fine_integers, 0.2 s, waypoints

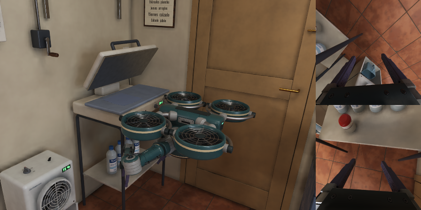R 268 -199 397, 43 27 -86, 11 -96 -25, 80. L 253 265 512, 17 -2 -98, -75 65 -14, 80. Camera -557 1278 1456, 48 -81 -33, -86 -52 3
26801,-19866,39683,-27957,-671,-6630,7996,25311,26465,51247,-12507,27143,-1330,8000

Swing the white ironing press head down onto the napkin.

24874,-21367,40020,-28396,658,-5436,7996,25333,26458,51245,-12505,27135,-1321,8000
